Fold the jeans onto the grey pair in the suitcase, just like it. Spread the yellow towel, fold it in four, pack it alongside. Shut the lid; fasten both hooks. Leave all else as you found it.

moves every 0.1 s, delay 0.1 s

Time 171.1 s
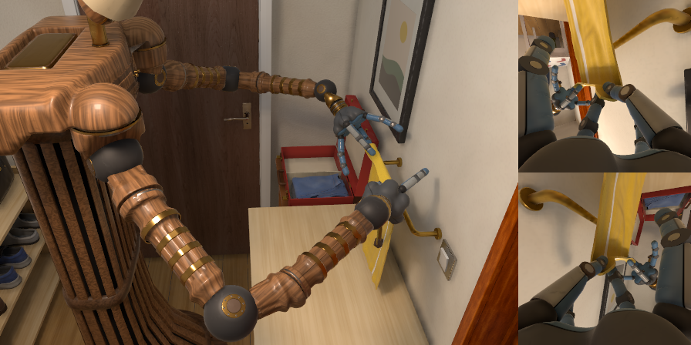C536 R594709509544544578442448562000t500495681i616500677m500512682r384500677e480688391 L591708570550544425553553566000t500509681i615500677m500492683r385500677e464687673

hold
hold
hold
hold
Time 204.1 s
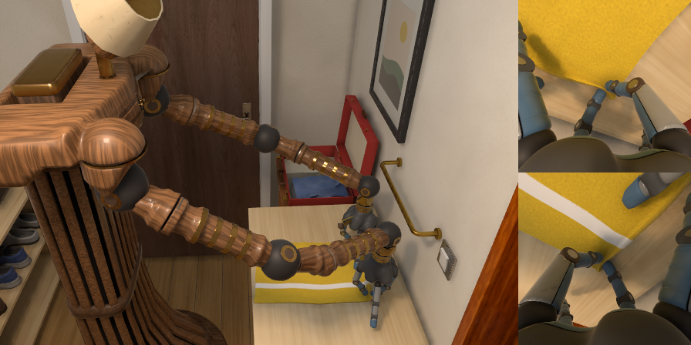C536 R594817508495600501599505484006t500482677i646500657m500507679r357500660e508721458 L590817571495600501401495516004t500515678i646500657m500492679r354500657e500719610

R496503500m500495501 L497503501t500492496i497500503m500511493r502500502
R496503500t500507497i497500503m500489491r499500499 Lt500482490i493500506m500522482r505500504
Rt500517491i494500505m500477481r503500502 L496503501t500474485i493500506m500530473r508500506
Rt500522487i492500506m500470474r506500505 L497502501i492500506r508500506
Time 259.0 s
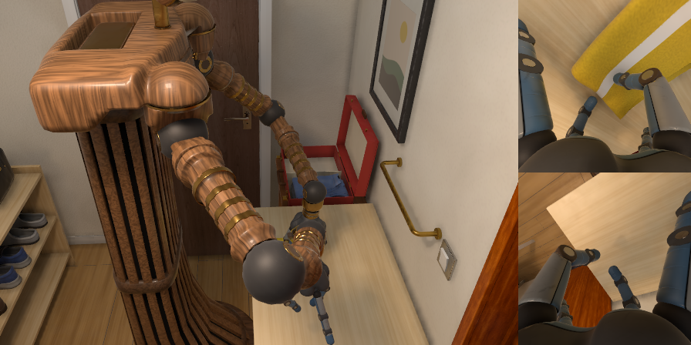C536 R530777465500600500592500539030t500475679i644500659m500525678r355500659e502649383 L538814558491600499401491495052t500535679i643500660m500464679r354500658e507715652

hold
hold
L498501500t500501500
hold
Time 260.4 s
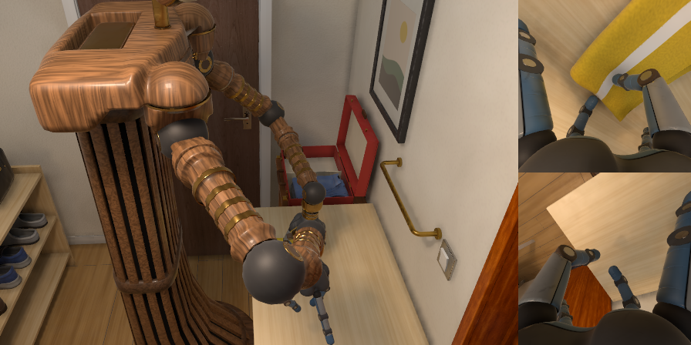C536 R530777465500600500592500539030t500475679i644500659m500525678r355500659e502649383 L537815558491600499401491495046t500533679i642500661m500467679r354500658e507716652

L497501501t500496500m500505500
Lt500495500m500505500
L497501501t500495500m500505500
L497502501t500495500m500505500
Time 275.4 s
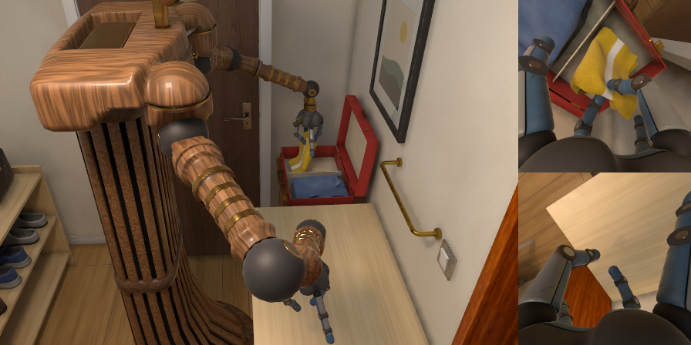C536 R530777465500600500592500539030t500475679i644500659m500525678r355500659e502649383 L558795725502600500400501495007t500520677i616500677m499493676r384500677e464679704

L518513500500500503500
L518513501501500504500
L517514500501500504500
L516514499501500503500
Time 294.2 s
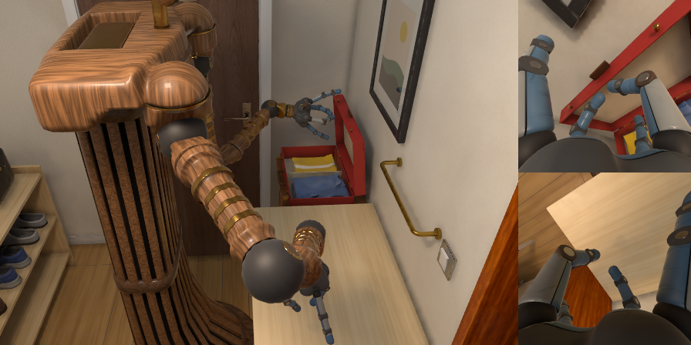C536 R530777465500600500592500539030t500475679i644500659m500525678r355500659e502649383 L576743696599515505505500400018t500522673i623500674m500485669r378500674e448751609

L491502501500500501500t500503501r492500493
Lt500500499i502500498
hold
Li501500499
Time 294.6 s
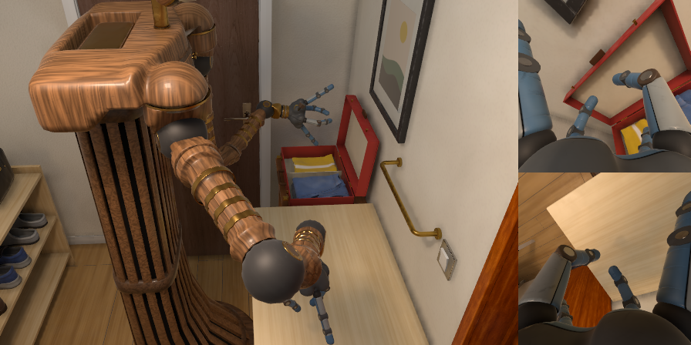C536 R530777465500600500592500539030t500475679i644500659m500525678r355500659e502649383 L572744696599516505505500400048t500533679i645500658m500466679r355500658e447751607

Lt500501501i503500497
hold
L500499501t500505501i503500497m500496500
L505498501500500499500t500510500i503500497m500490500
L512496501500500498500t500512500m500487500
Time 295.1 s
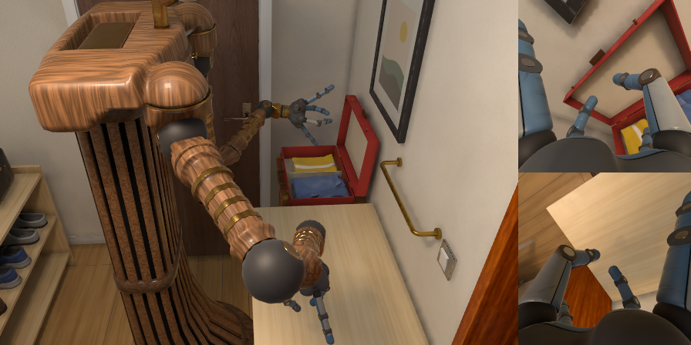C536 R530777465500600500592500539030t500475679i644500659m500525678r355500659e502649383 L572744696599516505505500400050t500535679i644500660m500465679r354500657e447751607

L519495502500499497500
L524494503500499496500
L526494502500500496500
L526495502500500496500t500501500
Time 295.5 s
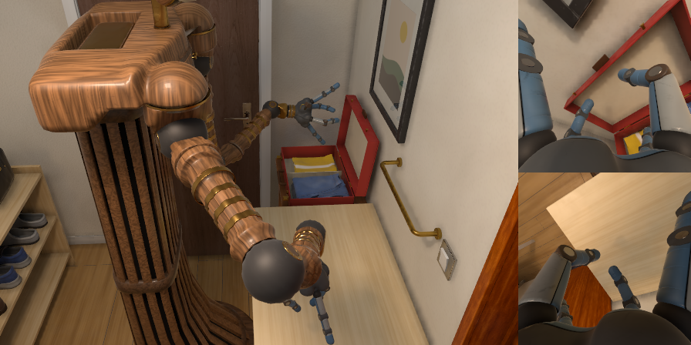C536 R530777465500600500592500539030t500475679i644500659m500525678r355500659e502649383 L581742697599512505505500400074t500547679i644500660m500453679r354500657e448750612

L525497502500499496500
L526499502
L526499502501499499500
L526499502
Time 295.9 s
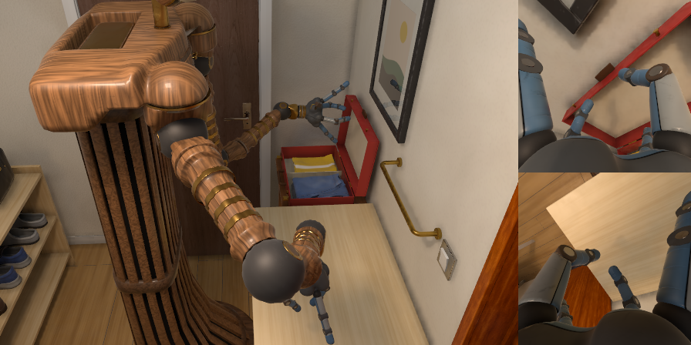C536 R530777465500600500592500539030t500475679i644500659m500525678r355500659e502649383 L593741697600508505505499400076t500548679i644500660m500452679r354500657e451749619

L526500501
L525500502
L523500502
L520500501
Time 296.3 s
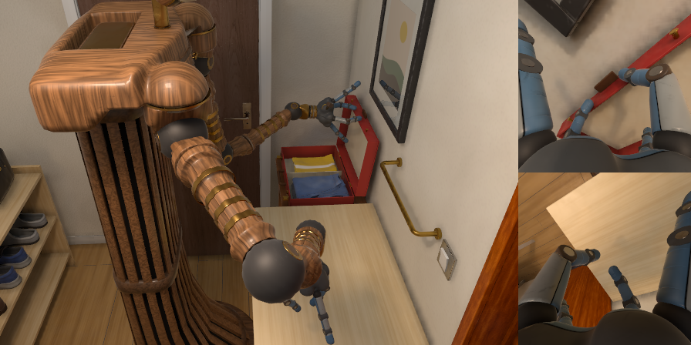C536 R530777465500600500592500539030t500475679i644500659m500525678r355500659e502649383 L605741698600507506506500400076t500548679i644500660m500452679r354500657e455747628

L514501501e506495514
L508500501
L503500501
L500499499
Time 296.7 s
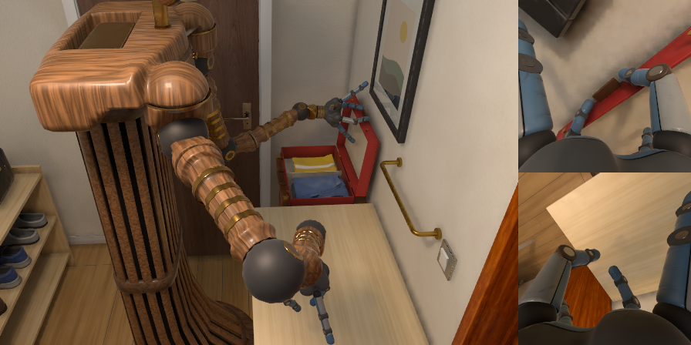C536 R530777465500600500592500539030t500475679i644500659m500525678r355500659e502649383 L612742699600507506506500400076t500548679i644500660m500452679r354500657e458745633

hold
hold
Lt500498500i502500498m500501500
L499500501t500493500m500507500
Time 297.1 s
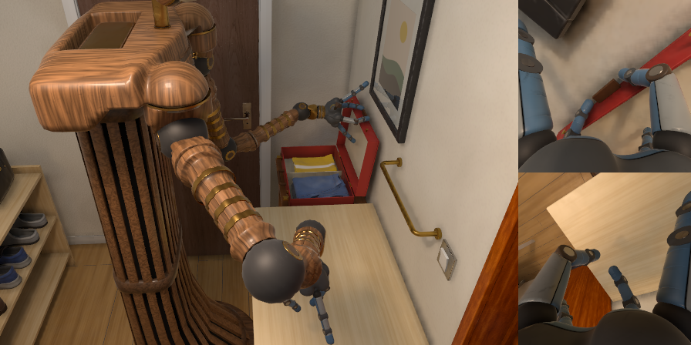C536 R530777465500600500592500539030t500475679i644500659m500525678r355500659e502649383 L613741698600507506506500400076t500548679i644500660m500452679r354500657e458745633

Lt500487500m500512500
L499500500t500492500i503500497m500509500
Lt500493497i502500498m500511496r502500502
Lt500487493i499500501m500518491r506500505
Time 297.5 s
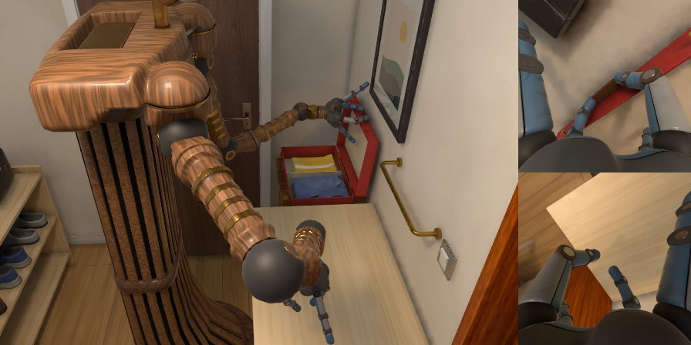C536 R530777465500600500592500539030t500475679i644500659m500525678r355500659e502649383 L613742698600507506506500400057t500538680i642500661m500461679r354500657e458745633

Lt500482491i495500504m500525487r508500506
Lt500480491i493500506m500527487r508500506
Li492500506m500527486r508500506
Lt500480491i493500505m500528486r508500505
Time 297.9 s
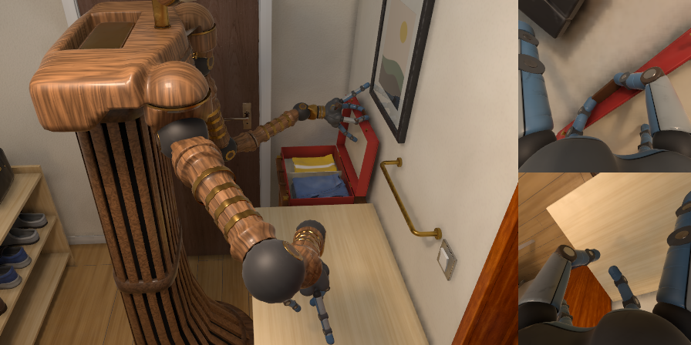C536 R530777465500600500592500539030t500475679i644500659m500525678r355500659e502649383 L613742698600507506506500400053t500537678i637500666m500463677r363500664e458745633

Li495500503m500529486r508500505
Lr508500505
Li501500499r507500504
Lr507500504
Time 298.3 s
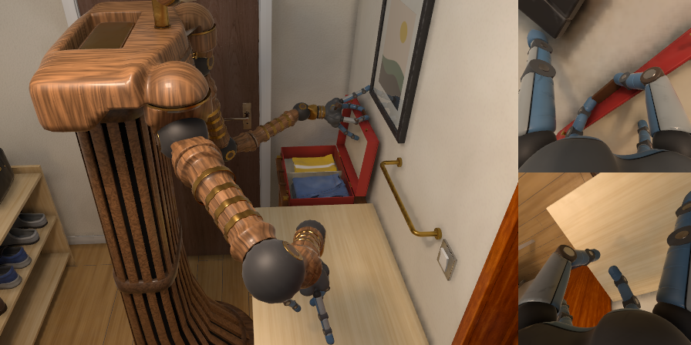C536 R530777465500600500592500539030t500475679i644500659m500525678r355500659e502649383 L613742698600507506506500400053t500536678i625500674m500463677r372500670e458745633

Lr507500504
hold
Lr506500503
Lr505500503
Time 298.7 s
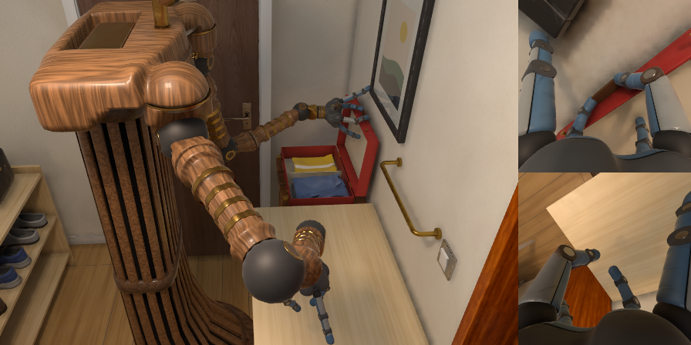C536 R530777465500600500592500539030t500475679i644500659m500525678r355500659e502649383 L613742698600507506506500400053t500536678i624500674m500463677r380500675e458745633

hold
hold
hold
L496499501
L493499500500500499500
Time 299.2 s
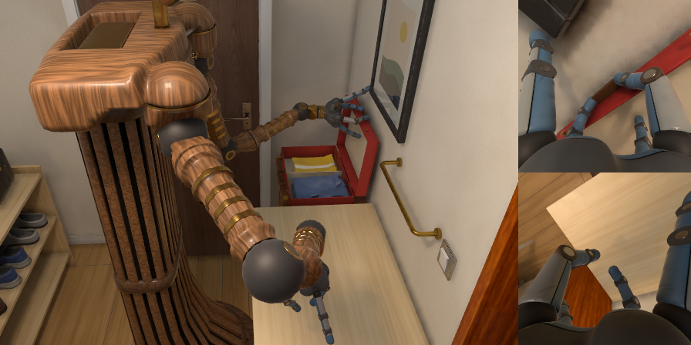C536 R530777465500600500592500539030t500475679i644500659m500525678r355500659e502649383 L613742698600507506506500400053t500536678i624500674m500463677r383500677e458745633

L491498500
L489498500
L487498500
L487498500
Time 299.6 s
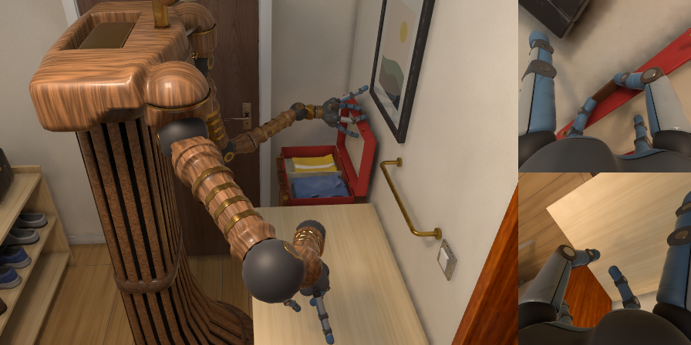C536 R530777465500600500592500539030t500475679i644500659m500525678r355500659e502649383 L609741698600507506506500400053t500536678i624500674m500463677r384500677e457746631

L488498500
L488498500
L488499500
L488499500
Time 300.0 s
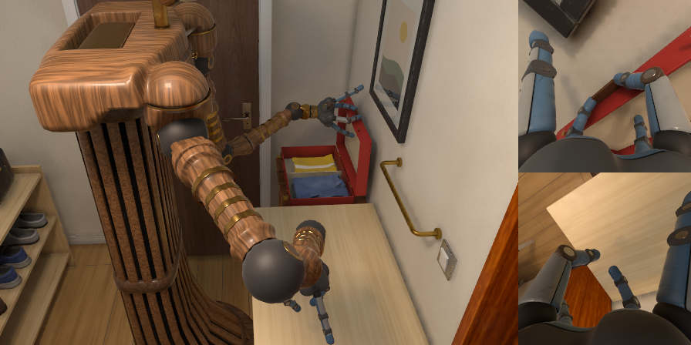C536 R530777465500600500592500539030t500475679i644500659m500525678r355500659e502649383 L604741698600507506506500400053t500536678i624500674m500463677r384500677e455747627

L488499501
L488499501
L488499500
L488499500
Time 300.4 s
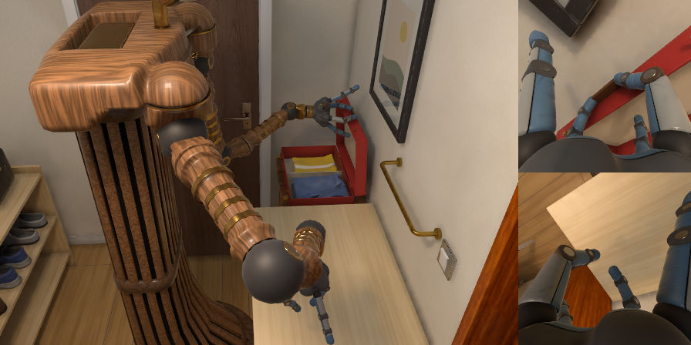C536 R530777465500600500592500539030t500475679i644500659m500525678r355500659e502649383 L599740698600507506506500400053t500537678i624500674m500463677r384500677e453748624

L488500501
L489500501
L492499501
L495499501
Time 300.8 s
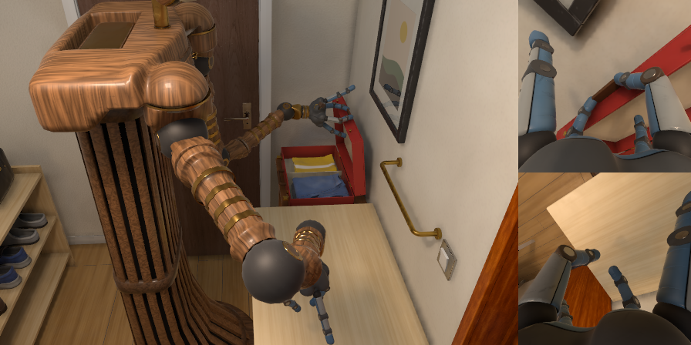C536 R530777465500600500592500539030t500475679i644500659m500525678r355500659e502649383 L595740697600507506506500400053t500537678i624500674m500464677r384500677e452749621

L497500501499500500500
hold
L498499501500500500500
hold
L498499501
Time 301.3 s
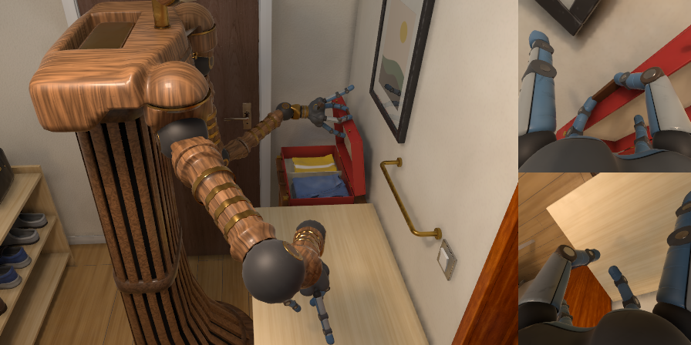C536 R530777465500600500592500539030t500475679i644500659m500525678r355500659e502649383 L594740697600506505505500400053t500537678i624500674m500464677r384500677e451749620

L495500501
L491500501
L487500501
L484501500
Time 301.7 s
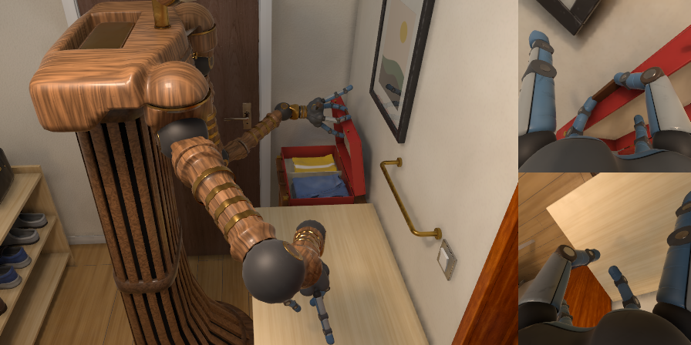C536 R530777465500600500592500539030t500475679i644500659m500525678r355500659e502649383 L592741697600506505505500400053t500537678i624500674m500464677r384500677e451749619

L482501500
L482501501
L483502501
L483502501
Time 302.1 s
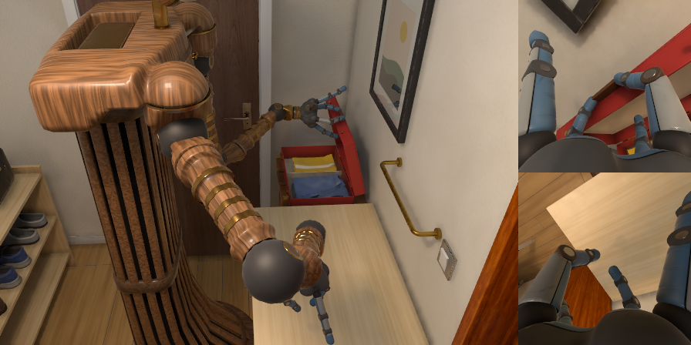C536 R530777465500600500592500539030t500475679i644500659m500525678r355500659e502649383 L585741697600507505505500400053t500537678i624500674m500464677r384500677e449750614

L483502501
L483503501
L483503501
L483503501
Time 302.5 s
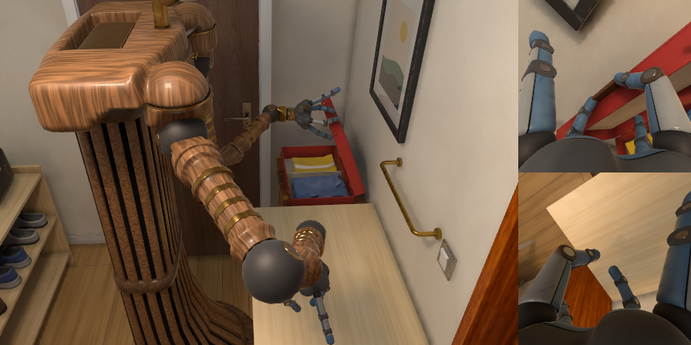C536 R530777465500600500592500539030t500475679i644500659m500525678r355500659e502649383 L578743697600507505505500400053t500537678i624500674m500464677r384500677e448750610

L483504501
L483505501
L483505501
L484505501
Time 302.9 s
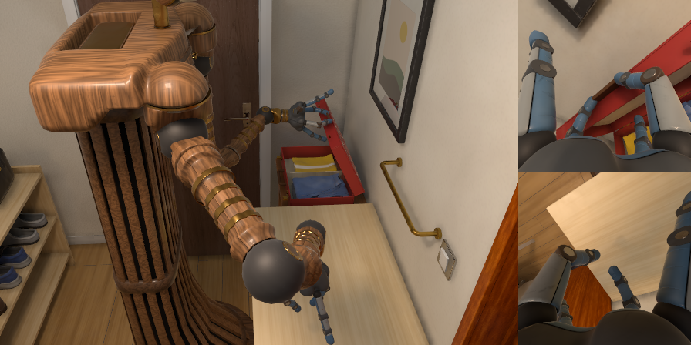C536 R530777465500600500592500539030t500475679i644500659m500525678r355500659e502649383 L572745696600506505505500400053t500537678i624500674m500464677r384500677e447751605

L484505501500500501500
L484506501
L484506501
L484506501
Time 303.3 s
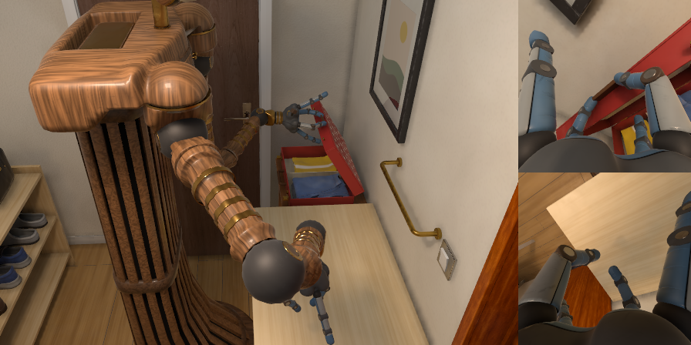C536 R530777465500600500592500539030t500475679i644500659m500525678r355500659e502649383 L565748696600507505505500400053t500537678i624500674m500464677r384500677e446751602

L486506501
L487506501
L490504502
L493502502
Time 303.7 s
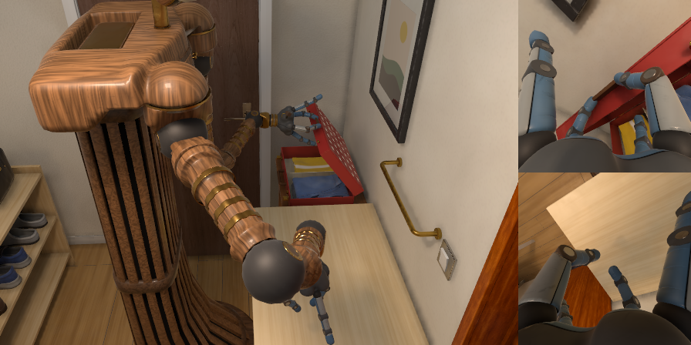C536 R530777465500600500592500539030t500475679i644500659m500525678r355500659e502649383 L560751696600507505505500400053t500537678i624500674m500464677r384500677e445751598

L495501502t500478490m500527487
hold
hold
hold
L496501502
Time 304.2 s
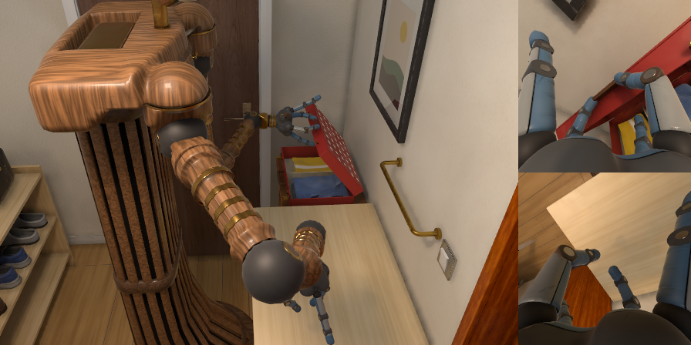C536 R530777465500600500592500539030t500475679i644500659m500525678r355500659e502649383 L559751696600507505505500400053t500537678i624500674m499464677r384500677e445751598

L492503501
L488506501500499500500e503500493
L486508501
L486508501500499501500
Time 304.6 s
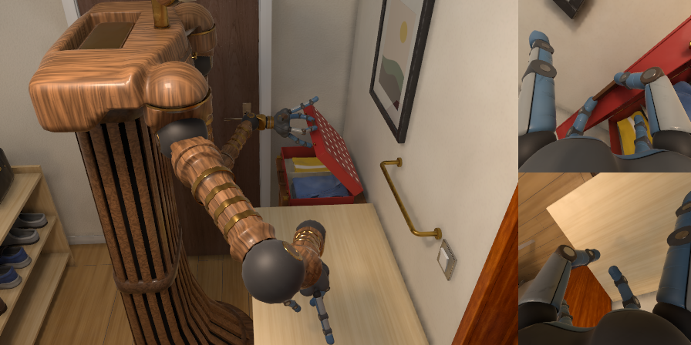C536 R530777465500600500592500539030t500475679i644500659m500525678r355500659e502649383 L555753695600507506506500400053t500537678i624500674m499464677r384500677e445751596

L486509501500500502500
L486509501500500503500
L486510501
L486510501500500502500
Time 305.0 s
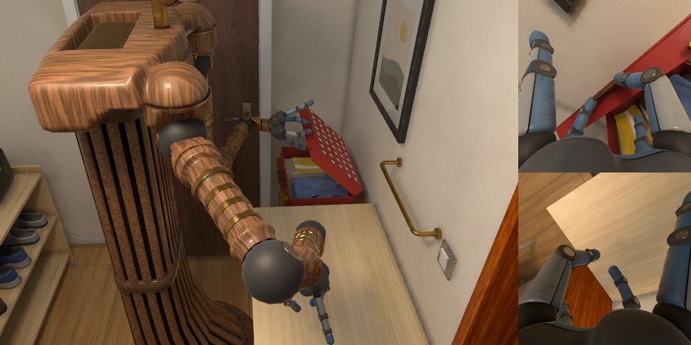C536 R530777465500600500592500539030t500475679i644500659m500525678r355500659e502649383 L550757695599510506506500400053t500537678i624500674m499464677r384500677e445751593

L486510501500500503500
L487510502500500503500
L487511501500500503500
L487511501
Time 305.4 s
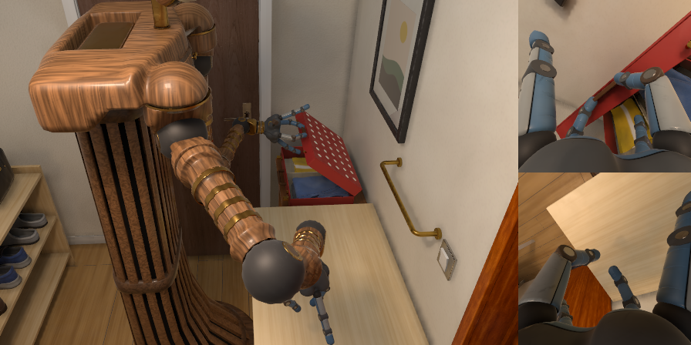C536 R530777465500600500592500539030t500475679i644500659m500525678r355500659e502649383 L544762695599513506506501400053t500537678i624500674m499464677r384500677e445750592

L488511501499500502500m502527487
L488512501499500503500
L488512501500500503500
L488512501500499503500
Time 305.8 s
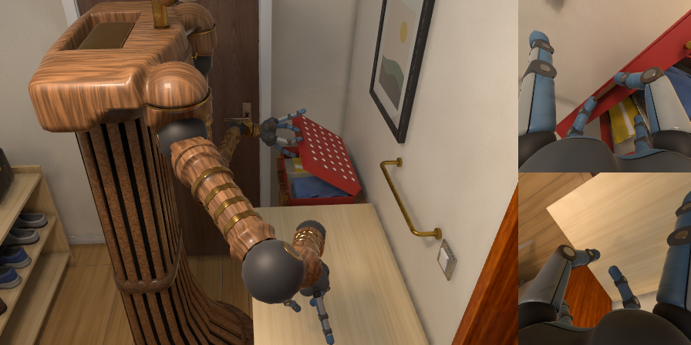C536 R530777465500600500592500539030t500475679i644500659m500525678r355500659e502649383 L539767694598517505505500400053t500537678i624500674m499464677r384500677e445750590

L489512502500499503500
L489513502500500503500
L489513502
L490513502500500502500
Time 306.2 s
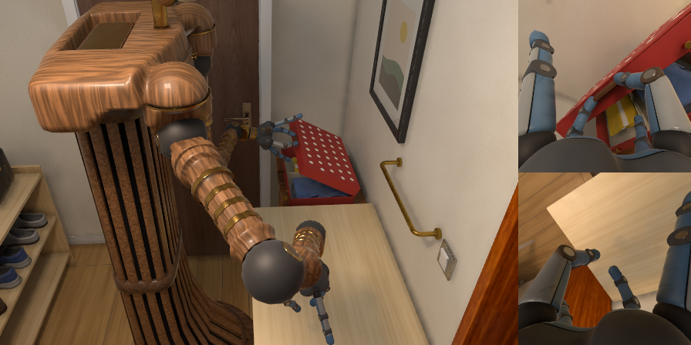C536 R530777465500600500592500539030t500475679i644500659m500525678r355500659e502649383 L535773694598520506506500400053t500537678i624500674m500464677r384500677e445750589

L490513502500500503500
L491513501500500503500
L491514502500500503500
L491514502500500503500
